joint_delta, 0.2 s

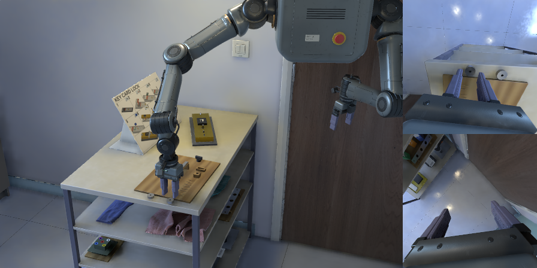R joints -34 6 -20 123 33 -82 127, 235 -176 107, 9 7 -99, 63 -78 1, 94. L joints -30 61 -120 65 55 -11 75, -298 545 45, 0 0 -100, 38 92 0, 35. Torso joints 607. Base. Camera -1853 307 1040, 90 7 -43, 7 -100 -1

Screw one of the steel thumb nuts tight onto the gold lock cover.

L500494504491492500504500
